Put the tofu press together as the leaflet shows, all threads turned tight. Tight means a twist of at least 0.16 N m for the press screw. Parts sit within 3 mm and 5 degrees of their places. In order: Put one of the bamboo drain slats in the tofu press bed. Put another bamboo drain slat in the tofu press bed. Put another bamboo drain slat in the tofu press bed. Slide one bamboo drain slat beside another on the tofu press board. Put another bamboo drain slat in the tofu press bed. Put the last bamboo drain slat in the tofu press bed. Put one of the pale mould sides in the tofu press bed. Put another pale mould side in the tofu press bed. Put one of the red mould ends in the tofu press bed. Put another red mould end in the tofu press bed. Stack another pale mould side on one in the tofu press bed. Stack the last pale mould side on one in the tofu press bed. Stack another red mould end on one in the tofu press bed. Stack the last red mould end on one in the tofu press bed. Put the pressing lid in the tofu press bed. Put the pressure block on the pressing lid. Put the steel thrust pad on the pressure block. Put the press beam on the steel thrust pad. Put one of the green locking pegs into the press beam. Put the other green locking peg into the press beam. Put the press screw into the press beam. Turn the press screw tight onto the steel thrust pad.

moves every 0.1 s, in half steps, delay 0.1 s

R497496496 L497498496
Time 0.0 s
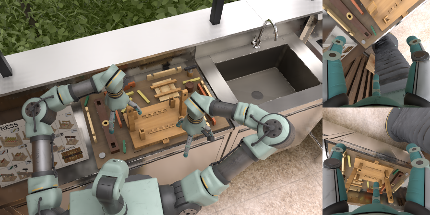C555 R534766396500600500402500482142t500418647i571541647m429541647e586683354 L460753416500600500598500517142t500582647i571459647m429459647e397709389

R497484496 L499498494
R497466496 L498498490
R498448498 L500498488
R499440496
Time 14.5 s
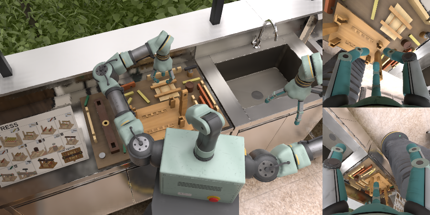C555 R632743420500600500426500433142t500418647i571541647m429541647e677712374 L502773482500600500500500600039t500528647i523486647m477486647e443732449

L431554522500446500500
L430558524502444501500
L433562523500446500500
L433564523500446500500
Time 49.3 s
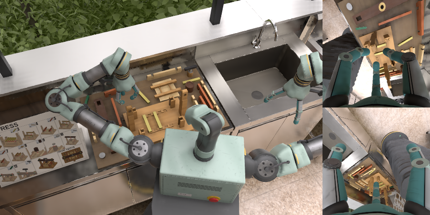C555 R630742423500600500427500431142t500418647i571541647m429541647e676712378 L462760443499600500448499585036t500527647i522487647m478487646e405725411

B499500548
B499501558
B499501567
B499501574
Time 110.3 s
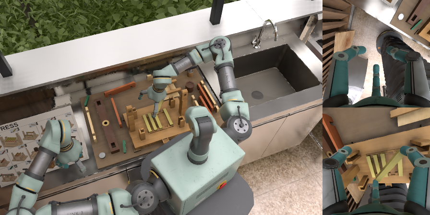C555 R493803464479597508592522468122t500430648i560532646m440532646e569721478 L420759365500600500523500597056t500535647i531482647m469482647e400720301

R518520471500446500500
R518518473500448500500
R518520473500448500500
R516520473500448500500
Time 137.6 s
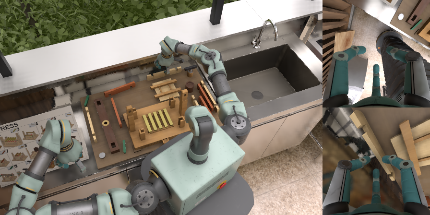C555 R508818540492597523434512426031t500477647i521512646m479512647e562742480 L421759365500600500524500597056t500535647i531482647m469482647e400720301

R503536496t500504500i496498500m504497500
Rt500504500i497499500m503498500
Rt500501500i497498499m503499499
Rt500504498i492496497m507497497
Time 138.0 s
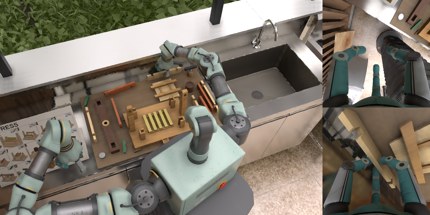C555 R508824540492597523434512426019t500482647i515509647m485507647e561746479 L420759365500600500523500597056t500535647i531482647m469482647e400720301

Rt500505497i491495495m508496495
hold
Rt500505498i490494495m507498497
Rt500503499
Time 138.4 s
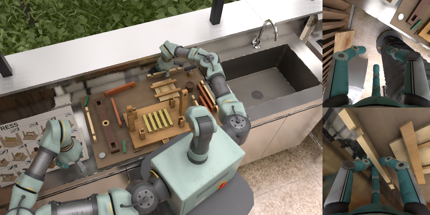C555 R508824540492597523434512426013t500485645i514508646m489504644e561746479 L421759365500600500523500597056t500535647i531482647m469482647e400720301

R503494496m506501499
R503480496
R502462492
R496448469496500499500
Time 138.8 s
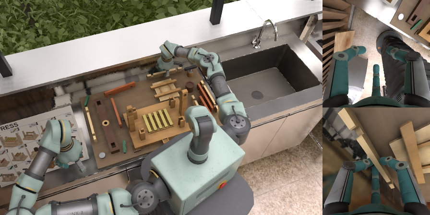C555 R508823540492597523434512426012t500486645i514508647m489504645e562745479 L421759365500600500524500597056t500535647i531482647m469482647e400720301

R490442439492500498500
R482442407489498496500m506502498
R478442385487498495500
R474444375485498495500
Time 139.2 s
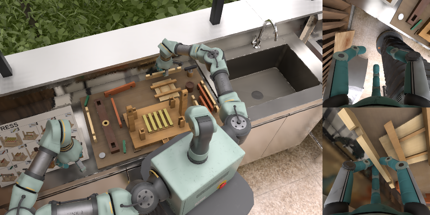C555 R505814529493598518434510425012t500486645i515508647m490504645e566737480 L421759365500600500523500597056t500535647i531482647m469482647e400720301

R475448371483500495500
R473448368481500494500
R474448366481500494500m505502499
R472448366481498494500
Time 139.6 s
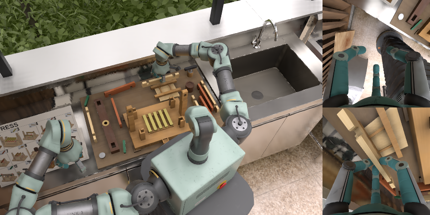C555 R502808512496599511435506424012t500486645i515508647m490504645e568732480 L421759365500600500523500597056t500535647i531482647m469482647e400720301

R473448368483498495500e477458493
R473450368483498493500
R473448368483498493500m506502498
R475452371481500492500
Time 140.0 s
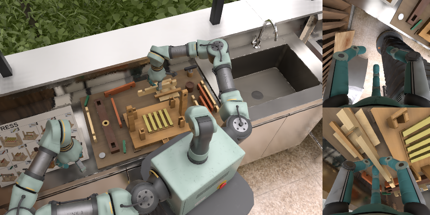C555 R496799489500600501435501424012t500486645i515508647m490504645e565723479 L420759365500600500524500597056t500535647i531482647m469482647e400720301

R476458377483500495500t500503499m506499497
R482482405486500497500
R488508436490498498500
R496520469
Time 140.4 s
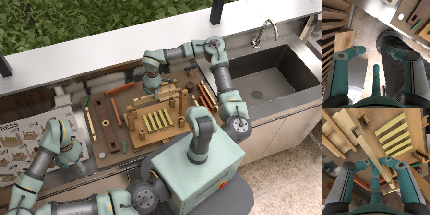C555 R493795472502600493436496424012t500486645i515508647m490503644e561721478 L420759365500600500524500597056t500535647i531482647m469482647e400720301

Rm505500498
hold
hold
hold
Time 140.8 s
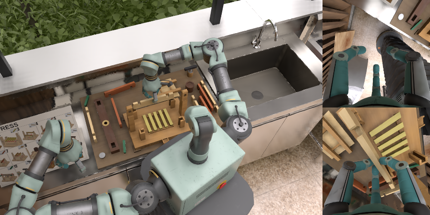C555 R492797471503600492436496423012t500486645i515508647m490503644e560723478 L420759365500600500524500597056t500535647i531482647m469482647e400720301

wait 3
R504498499m506501498
hold
R502506498502498500500
R500514500502496502500
R500522500
R500526500
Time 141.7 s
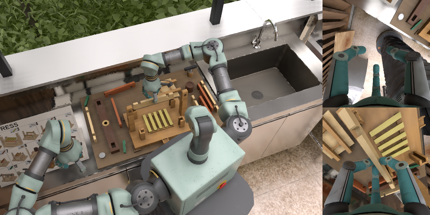C555 R492799471502600493437496423012t500486645i515508647m490503644e560724478 L420759365500600500523500597056t500535647i531482647m469482647e400720301

R502530500
R502536498
R502544498
R505550497
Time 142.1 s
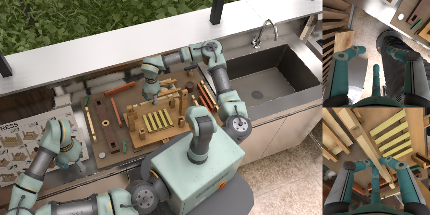C555 R492804471502600493437495422012t500486645i515508647m490503644e559728479 L420759365500600500523500597056t500535647i531482647m469482647e400720301

R504552499m506502498
R504554499
R502552498
R502548498
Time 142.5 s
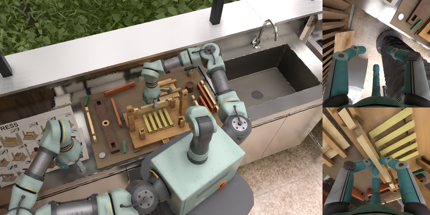C555 R492812471502600492437495422011t500487645i515508647m490504644e558733479 L420759365500600500524500597056t500535647i531482647m469482647e400720301

R502534498i490494495
hold
hold
Rm505502499
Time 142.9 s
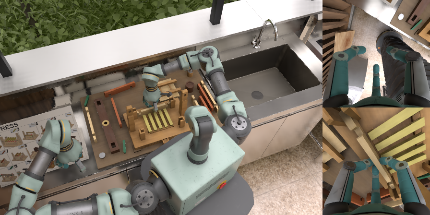C555 R492817471502600493437495422011t500487645i515508647m491503644e558736479 L420759365500600500524500597056t500535647i531482647m469482647e400720301

hold
hold
hold
Rt500501500i495497498m502501500 L509496514500504502500t500494500i492505500m508505500
Rt500499500i499500500m499500500 L518498532500510502500i490506500m510506500
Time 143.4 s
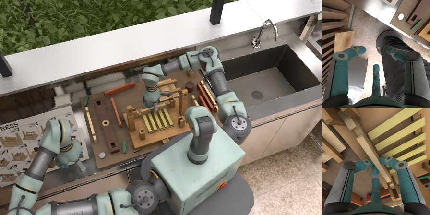C555 R492817471502600493437495422011t500487645i515508647m491503644e558736479 L420759365500600500524500597053t500534647i530483647m470483647e400720301

Rt500498500i501501500m499501500 L530516563497518504500t500494500i495503500m505503500
Rt500497500i502501500m498502500 L539538589497526504500t500494500i495503500m505503500
Rt500496500i503502499m497503500 L548560607495532503500t500493498i493504497m508504497
R504496499t500493501i505503500m492506501 L551570614495536503500t500497500i498501500m502501500
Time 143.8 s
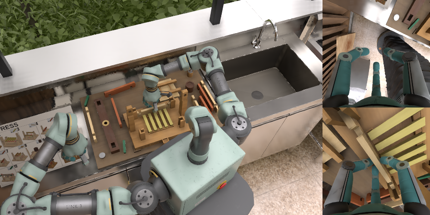C555 R492818471502600493437495422016t500484645i517509647m488504644e558736479 L425764377498600498535502594035t500526647i522488647m478488647e398718315

R504486499t500494501m491507501 L550576616497536504500t500499500
R504474499t500495501i503502500m493506502 L548576618497536504500i502499501m498499501
R502462498t500497501 L540578618497538504500
R502454498 L529580620497538504500
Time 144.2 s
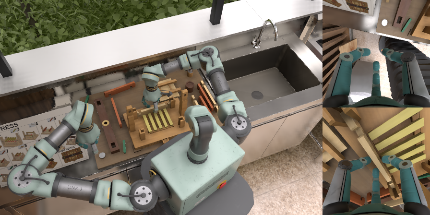C555 R492815471502600493437495422031t500477646i521512647m480511646e558734479 L432776395496600496552505585033t500525647i521488647m479488647e398720337

R502434498m499501501 L513582619497540504500
R502412498 L499582620497540504500
R504388499 L483582617497540504500
R509376496500498500500 L469582614497540504500
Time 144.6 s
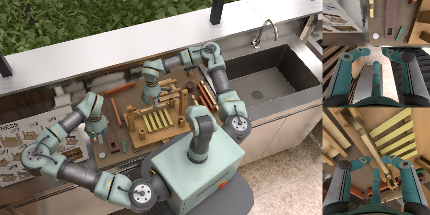C555 R492804471502600493437495422032t500476646i521512647m479512647e560727479 L433789414494600495569508572033t500525647i521488647m479488647e401725356

R525370495500494500500 L456580609497538505500
R544372493502490500500 L444578607497538505500
R573380492502484500500 L435576603499536506500
R596390490504478501500 L429574602499536504500
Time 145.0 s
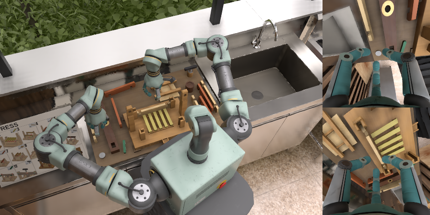C555 R496787471502600493440496420032t500476646i521512647m479512647e564718478 L426800429491599494580511559033t500525647i521488647m479488647e405729366

R618402489504474501500e612438481 L426574597497536504500
R629412489504470501500 L426570593497536504500
R637422487504468501500 L435560579499530504500
R644430486502468500500 L449546563499524504500
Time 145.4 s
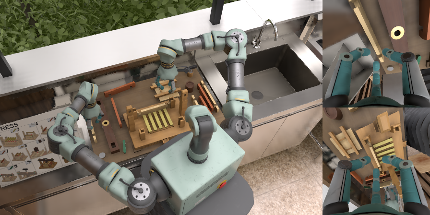C555 R513772469501600496451497413032t500476646i522512647m479512647e580708475 L415811444488599494590513542033t500525647i521488647m479488647e411735378

R647440487504466501500 L466526538
R650450485504466501500 L482512519502508502500
R652462485504466501500
R648470485504466501500
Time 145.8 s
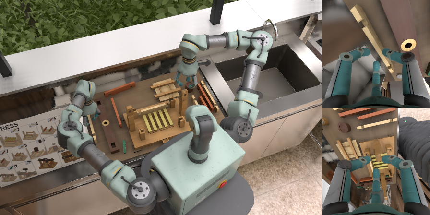C555 R539763468501600499470499405032t500476646i522512647m479512647e609706467 L410816451487599495593514535033t500525647i521488647m479488647e417740385

R629480487502470500500
R602484490502476500500
R565490492502484500500
hold
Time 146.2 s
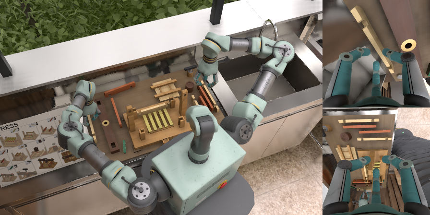C555 R557760466500600500483500401032t500476646i522512647m479512647e626712460 L410816451486599495593514534033t500525647i521488647m479488647e417741385

R511496496
hold
hold
hold
